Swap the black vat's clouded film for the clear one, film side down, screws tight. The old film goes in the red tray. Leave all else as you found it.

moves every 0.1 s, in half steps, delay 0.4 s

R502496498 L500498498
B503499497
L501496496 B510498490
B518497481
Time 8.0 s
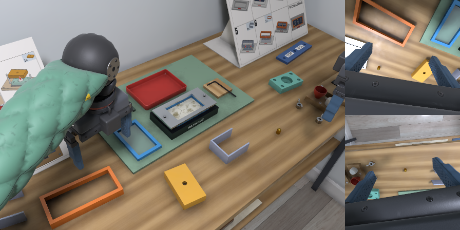C545 R602622386500600500431500427110e725566357 L471632357500600500569500573110e429591238

B526495473
B530493469
R500498498 B530493469
L503494495 B526495472
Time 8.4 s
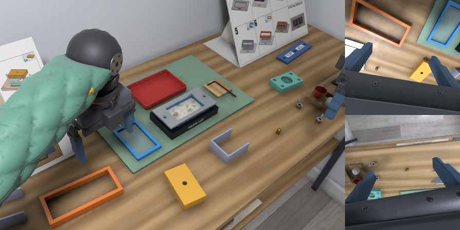C545 R604621388500600500430500429110e725566357 L473631361500600500570500571110e428591242

B519496480
B510498489
hold
hold
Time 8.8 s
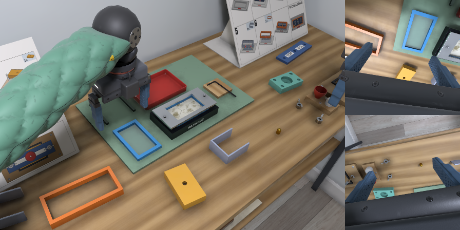C545 R612622399500600499424500435110e730566356 L479632384500600499576500565110e425591268

hold
L498502502
hold
hold
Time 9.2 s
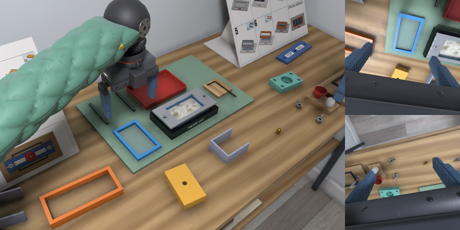C545 R615621401500600500422500437110e733566355 L482631390500600500578500562110e423591278

hold
R501496496
hold
hold
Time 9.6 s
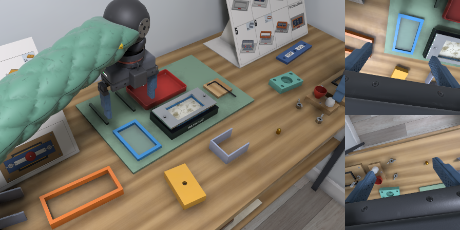C545 R615622402500600500422500437110e733566355 L482632390500600500578500563110e424591279

R502498500
R503498503500502502500
R505498503
R505498505500502502500
R506498507499502504500e503522512
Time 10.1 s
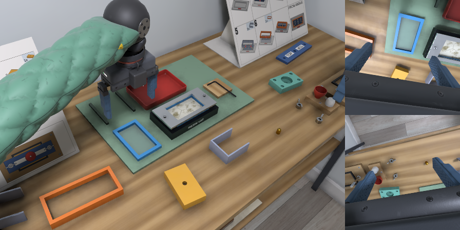C545 R615622401500600500422500437110e733566355 L482632390500600500578500563110e424591279

R508500508499502504500e503528514
R508500508499502504500e503526512
R507500511499504504500e503524512
R507502511499504504500e503530514
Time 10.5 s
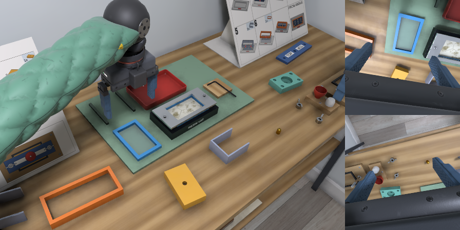C545 R616622403499600500421499438110e734567355 L482632390500600500578500563110e424591278

R509502512499504504500e505532513
R509504514499504506500e505538513
R508504517499504506500e504540516
R506506517499504506500e502542518
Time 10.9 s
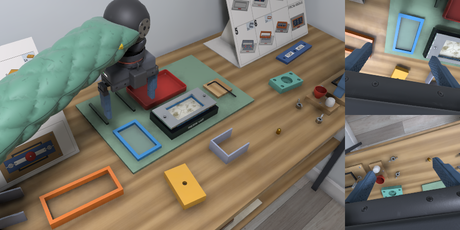C545 R617623406495600499420495440110e736572355 L482632390500600500578500563110e424591278

R504508519499504506500e502544518
R504510519499502506500e501548520
R503510520499502506500e501554522
R501508520499504506500e498554525
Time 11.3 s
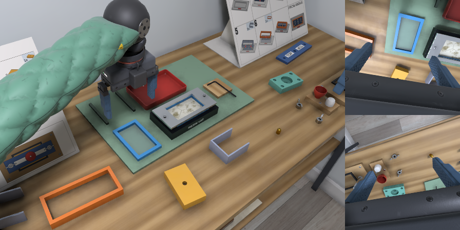C545 R619624409490600498419491443110e738579356 L482632390500600500578500563110e424591278

R499510521497504507500e494556528
R497512521497502507500e491560531
R493514522497500507500e489564533
R489512523499500506500e489556531
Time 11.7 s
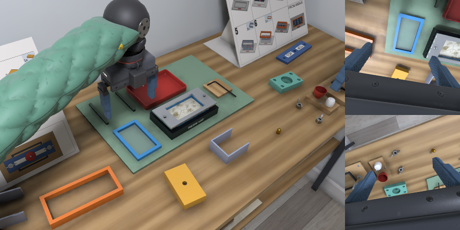C545 R620627414485599497418486445110e739587357 L482632390500600500578500563110e424591278

R487514524499502506500e481556535
R483514522497500507500e478556538
R479512523497500507500e476552538
R477512524499500506500e472550541
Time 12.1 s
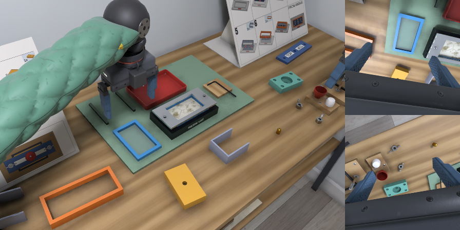C545 R619630420480598495418480446110e739597361 L482632390500600500578500563110e424591278

R474510522499498504500e470550540
R468508524499498504500
R466510522501498504500
R464506521501498504500e462536541
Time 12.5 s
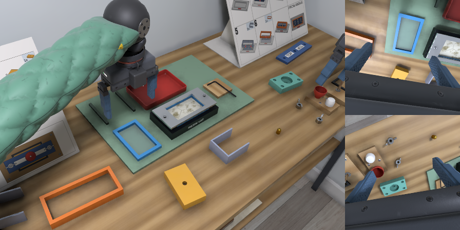C545 R615634426475597493419475447110e736606367 L482632390500600500578500563110e424591278

R461504519501496504500e460530542 Le507502511
R459504520500496502500e456524543 Le506504509
R449500520500496502500e448526551
R441498522500494500500e445520554 L500496498
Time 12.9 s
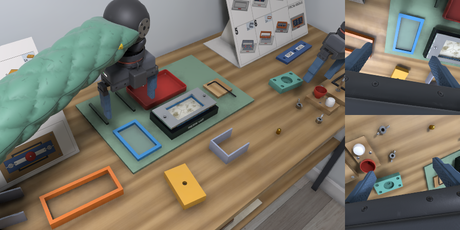C545 R609637431472596492420472446110e730614374 L482632390500600500578500563110e424591278

R444500517e446510549
R453500511502496500500e452506540
R452496507502496498500e452504540
R451496503499496496500e448500541
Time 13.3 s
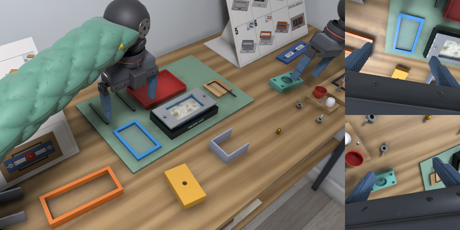C545 R600638436470595491422470444110e723619381 L482632390500600500578500563110e424590278

R451496501499496496500e449494538
R451496501501496496500e451492536
R455494500501496494500e450488534
R456492498501496494500e450484532 Le505512511
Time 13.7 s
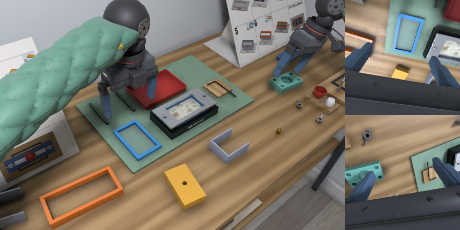C545 R589639439472595490424471442110e713619390 L482632390500600500578500563110e424590278

R458490497501498494500e453480527
R462488496503498493500e449478528
R462486496503498493500e452474525
R467486497503498493500e456476522
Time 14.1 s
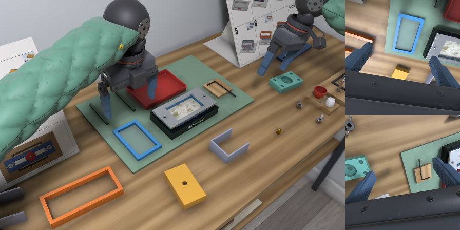C545 R578639440476596489425474439110e703617397 L482632390500600500578500563110e424590278

R469484499504498491500e452478523
R469484499504498491500e453470521
R473484498505500493500e457472518
R475484498505500493500e462474515
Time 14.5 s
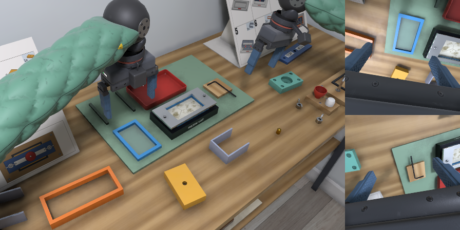C545 R570637440481598489425479438110e695611401 L482632390500600500578500563110e424591278

R479482499505500493500e466470512
R479482499505500493500e464474512
R484482500505500493500e469474509
R485484499505500495500e467476510
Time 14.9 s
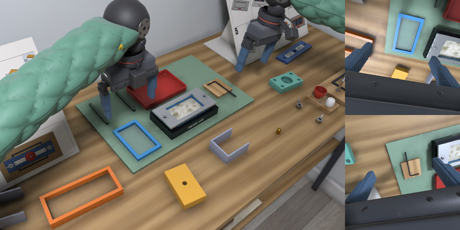C545 R563634440488599492424485436110e687605405 L482632390500600500578500563110e424591278

R487484499505500495500e469480509
R489486498503500495500e473476506
R489486498503500495500e473478506
R492484500503502495500e475482506
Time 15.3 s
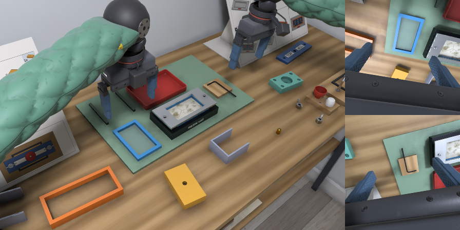C545 R559632441493600495424491436110e682598407 L482632390500600500578500563110e424591278

R494486499503502495500e479484505
R494488499503500497500e481488504
R494490499
R498492498502500498500
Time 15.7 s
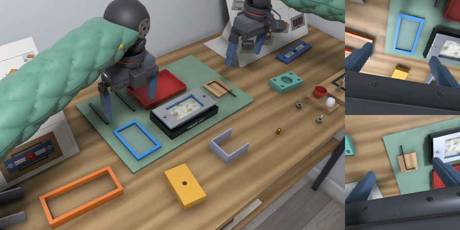C545 R556629441497600497423496436110e678593407 L482632390500600500578500563110e424591278

R497492497
R497494497
hold
hold
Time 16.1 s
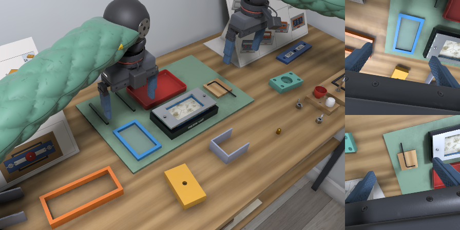C545 R555627442499600499423499436110e676589407 L482632390500600500578500563110e424591278

hold
hold
R501494496
R501492494
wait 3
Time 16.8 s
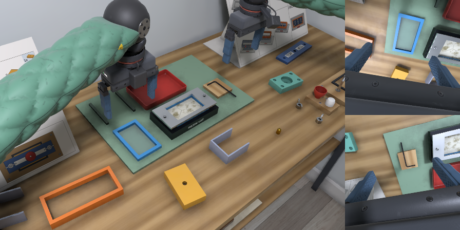C545 R554627442500600500423500436110e675589407 L482632390500600500578500563110e424591278

R500514498502500500491
R500534498502500500473e491512506
R502554498e495516505
R502564498500500500460
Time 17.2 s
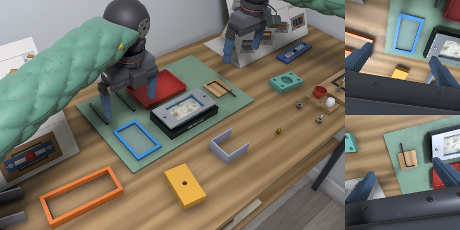C545 R555626441500600500423500436110e675589407 L482632390500600500578500563110e424591278

R500570498500500500460
R499566496500500500460
R500550498
R500532498
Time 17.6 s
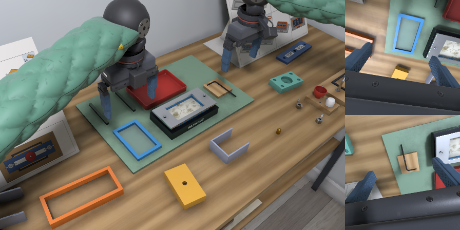C545 R555636442500600500423500436109e676591407 L482632390500600500578500563110e424591278

R499514496
hold
R502496498
hold
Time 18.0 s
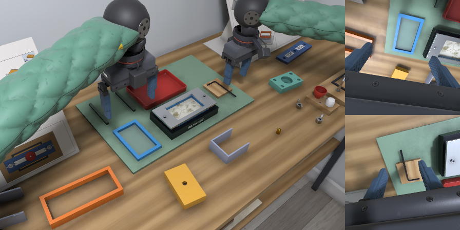C545 R555649442500600500423500436060e677596408 L482632390500600500578500563110e424591278

hold
hold
R498516498500502500480e487500505
R498536498500502500465
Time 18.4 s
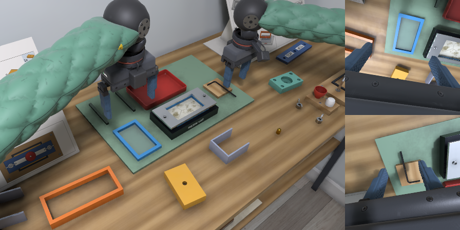C545 R555650441500600500423500436060e677597408 L482632390500600500578500563110e424591278

R500542498
R500536498500500500481
R500530498
R499524496
R499512496
